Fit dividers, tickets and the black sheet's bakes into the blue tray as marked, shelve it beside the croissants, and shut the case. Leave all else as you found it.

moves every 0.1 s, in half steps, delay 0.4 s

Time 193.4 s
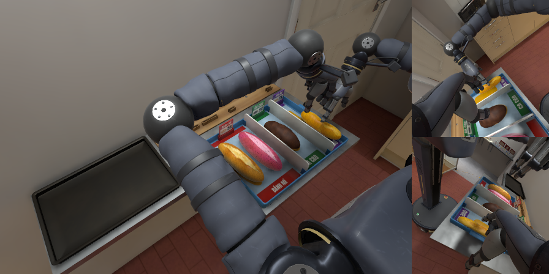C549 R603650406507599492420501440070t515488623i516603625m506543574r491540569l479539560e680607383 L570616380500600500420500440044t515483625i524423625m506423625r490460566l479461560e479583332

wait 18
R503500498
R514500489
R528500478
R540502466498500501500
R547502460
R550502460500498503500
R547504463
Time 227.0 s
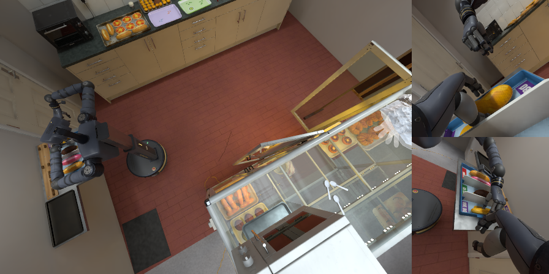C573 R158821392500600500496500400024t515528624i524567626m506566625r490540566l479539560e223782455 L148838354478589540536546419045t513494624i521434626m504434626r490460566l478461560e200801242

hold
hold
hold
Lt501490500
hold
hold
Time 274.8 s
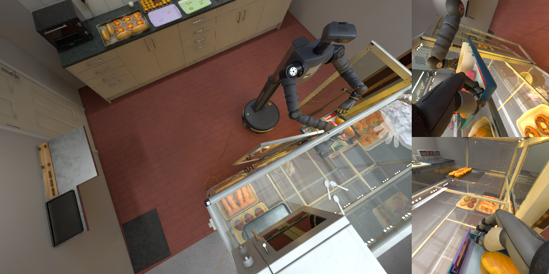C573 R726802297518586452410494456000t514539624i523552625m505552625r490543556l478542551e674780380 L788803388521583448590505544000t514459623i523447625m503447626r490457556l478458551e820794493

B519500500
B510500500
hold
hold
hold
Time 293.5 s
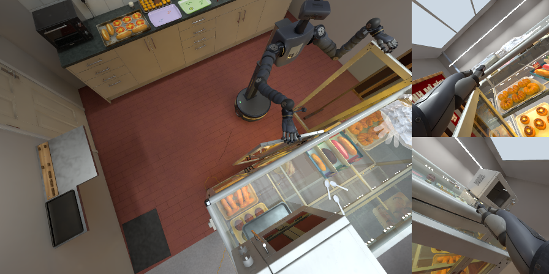C573 R624733311500583444499444417000t564596580i523580605m504584611r487579606l469568592e597744427 L821727480529578445464562570000t564404580i523419605m504416611r487421606l468431591e799782534

R499536501 L562532560504500501500e498506523
R500530500 L534538531e491518510
R503516497 L513546509503498500500
L504548501
L501536499
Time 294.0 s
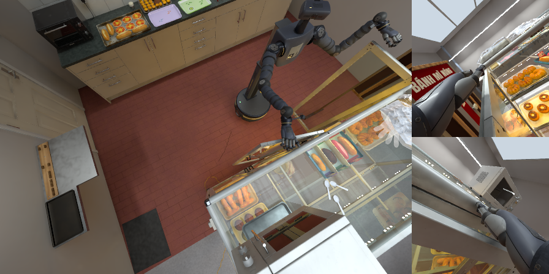C573 R625744305499582443499443418000t564596579i523580605m504584611r487579606l469568592e604746424 L844735502526581448463559572000t564404580i523419605m504416611r487421606l468431591e800784547

L500524497
Rt501499501 L500512497
hold
hold
Li500501499
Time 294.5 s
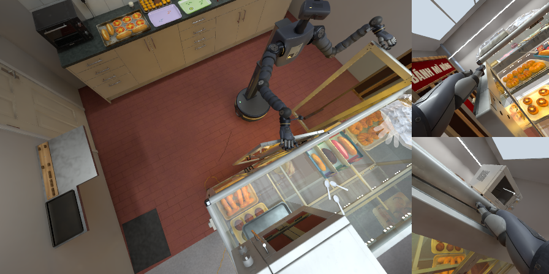C573 R625746305499582442499442418000t564596579i523580605m504584611r487579606l469568592e603748425 L847746505527582449462558572000t564404580i523419605m504416611r487421606l468431591e796791549

hold
L501500496
hold
Rt502499500
L501502499
hold
R503502500 L498502496
R497502521501496501500 L480500487500502500500
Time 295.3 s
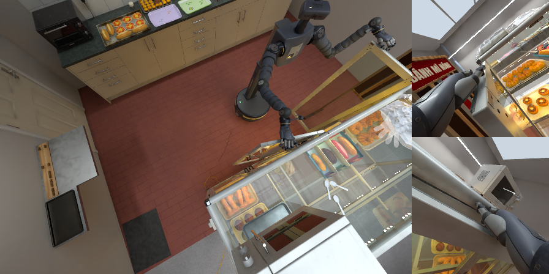C573 R625746305500582442499442418000t564596580i523580605m504584611r487579606l469568592e603748425 L847746505527582449462558572000t564404580i523420604m504416611r487421606l468431591e795792548

R488502549501490501500 L455500475i500500501
R476500573500486500500t499500500e406516544 L429500462501504499500e488518508
R470500589500484500500 L410500453503506500500e486518512
R473498603501482499500l499497498 L407500447503508500500i501500501
R482498606501482499500 L415500441500508500500i502500500
R496500602503480500500 L426500435500506500500i501500500
R506498600503476500500 L432500429500506500500
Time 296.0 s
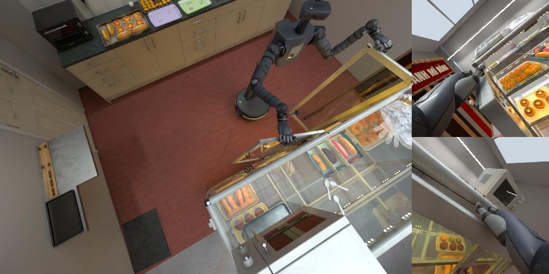C573 R624747316503582443506442418000t565595580i523580605m504584611r487579606l469570592e591751430 L837747499526582449463558573000t564404580i522419605m504416611r487421606l468431591e794795548

R513498599501474499500l500501500 L437502426500508500500e491502459
R516498598501474499500i500499499l500501501 L440500423499508501500i499500499
R523498600500474500500 L444500419499506501500
R528498596500474500500i500498499 L450498416500506500500
R539500590501474499500 L458500413499506499500
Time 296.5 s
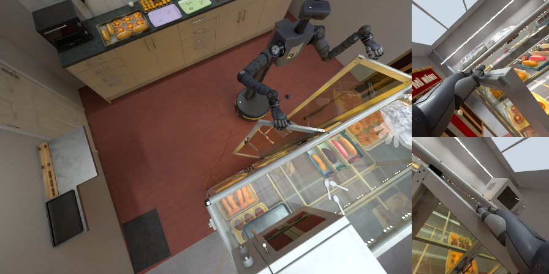C573 R621747344514582445521443421000t564595580i523582606m504584611r487579606l468568590e566749449 L816747481523582448468557576000t564404580i523419605m504416611r487421606l468431591e791797544

R548500584501474499500 L465502408499506499500
R554500580503474500500 L472502404500506500500i501500501
R560500577503476500500 L477500400500506500500e479488440
R567500569500478500500 L484500402500506500500
R572500563500478500500 L489502403499506501500
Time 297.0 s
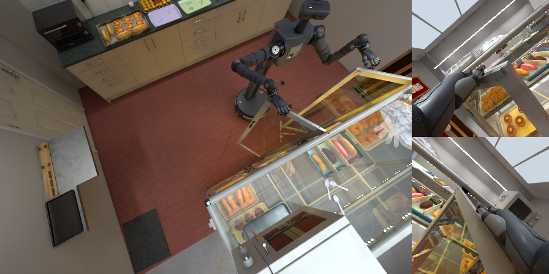C573 R630746369527582449539442428000t564595580i523581605m504584611r487579606l468569591e554740467 L802747458520582446472557577000t564404580i522420604m504416611r487421606l468431591e789796531

R580500557501482499500 L497502405497506500500
R586500551501488499500 L504502406499506499500
R590500544500494500500 L509500413499506499500
R594500537 L514500423m501499500
R595500530500498500500e564544409 L516500436500504500500
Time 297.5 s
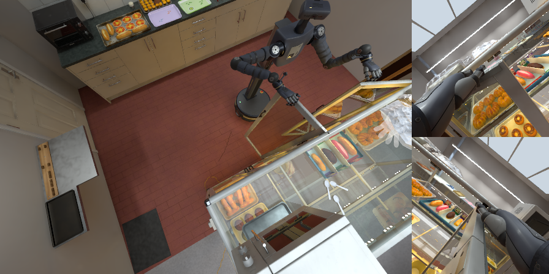C573 R647746389536582456553443437000t564595580i523580605m504584611r487579606l468569591e552738470 L797747432516582446476557579000t564404580i524420605m504416611r487421606l468431591e784791516

R597500524e579540407 L516500447500504500500
R600500515e592538408 L515500457
R601500508e602532415 L515500463497502500500
R600500500e606524426 L514500470
R600502491 L513500474
